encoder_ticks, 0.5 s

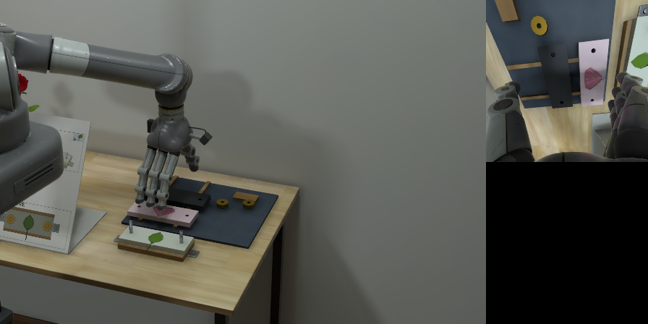R joints -49 100 -75 99 74 92 99, 600 -19 838, 0 0 -100, -100 -2 0, 152, tips 0 -100 172, 30 97 174, 0 97 174, -30 97 174. Torso joints 900. Camera -827 -979 1801, 78 42 -47, 48 -88 2
1493,3182,1192,3172,2894,3099,3171,152,0,-100,172,30,97,174,0,97,174,-30,97,174,900

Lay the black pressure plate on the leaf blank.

1516,3141,1228,3151,2876,3044,2713,152,0,-99,172,30,97,174,0,97,174,-30,98,174,898
